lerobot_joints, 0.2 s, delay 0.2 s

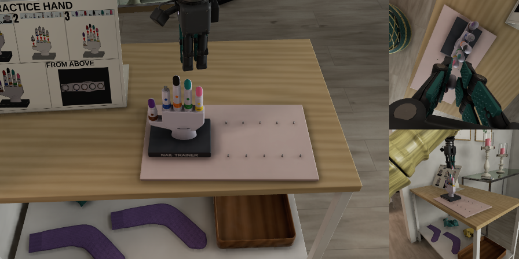R joints 131 21 54 83 -50 -81 -31, 813 -67 294, 0 0 -100, 97 -24 0, 17. Torso joints 482. Camera 156 228 869, 61 -27 -74, -42 -91 -1
{"j1.pos": 131.4, "j2.pos": 21.5, "j3.pos": 53.9, "j4.pos": 82.6, "j5.pos": -49.6, "j6.pos": -80.5, "j7.pos": -31.0, "grip.pos": 15, "t1.pos": 482.1}

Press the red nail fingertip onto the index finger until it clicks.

{"j1.pos": 130.1, "j2.pos": 12.3, "j3.pos": 50.8, "j4.pos": 71.4, "j5.pos": -43.9, "j6.pos": -80.9, "j7.pos": -8.5, "grip.pos": 0, "t1.pos": 481.9}
